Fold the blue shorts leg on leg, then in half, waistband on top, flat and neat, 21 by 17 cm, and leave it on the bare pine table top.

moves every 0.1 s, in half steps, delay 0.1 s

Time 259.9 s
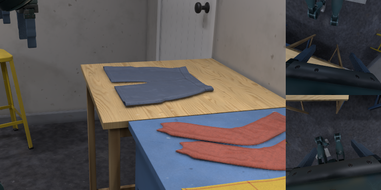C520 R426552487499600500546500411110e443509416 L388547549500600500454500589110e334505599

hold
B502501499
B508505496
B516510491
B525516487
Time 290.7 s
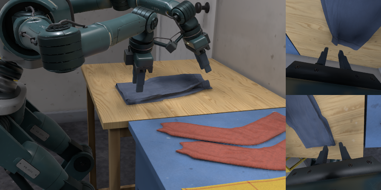C520 R498587510493596526524527407036e462541433 L558586557541591511475499597034e482530603

R509456505490500498500 L496474509
R510454508490500498500 L496472511
R510452508491500496500 L496474516
R511448511489500496500 L497472518
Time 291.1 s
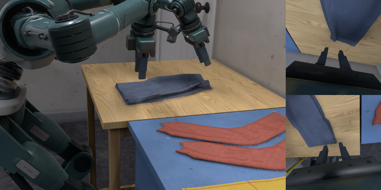C520 R500577512495598519525520405036e467537437 L557580559541590511475499597034e481526606

R510444512488500498500 L495470518
R510440512488500498500 L494468521
R510444512488500498500 L494472521
R507466509493500497500 L496482516
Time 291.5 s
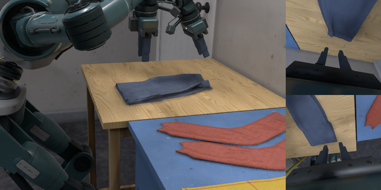C520 R503564514497599510525510404036e474531443 L556574564541590511475500597034e480522610

R503488503
hold
L501500498
R499500502
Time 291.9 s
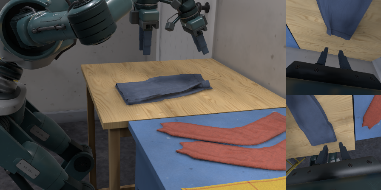C520 R503563514498600509525509404036e475530444 L556573564541590511475500597034e480521611

R500502506 B500498498
R498502516500498500500 B501496495
R499500525500496500500 B502494491
R498500533500494500500 B504491487
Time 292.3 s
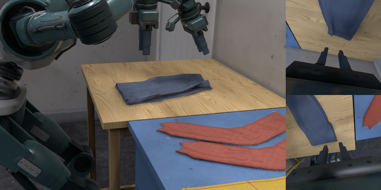C520 R503563515498600509525509404036e476529444 L556573561541590510477500597034e482521609

R497500542500494500500e523482528 B505489483
R495500545500494500500e526484532 B505488481
R495500552500492500500e530490533 B505487480
R494500554502492501500e531490537 B505486480
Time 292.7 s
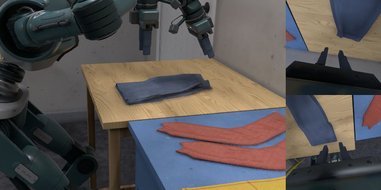C520 R503563515498600508525509404036e479526442 L559573548542590508482500598034e487521599

R495500552502492501500 B505486480
R496500550500492500500 B505487480
R495500547500492500500 B505488482
R497500542500494500500 B504490484
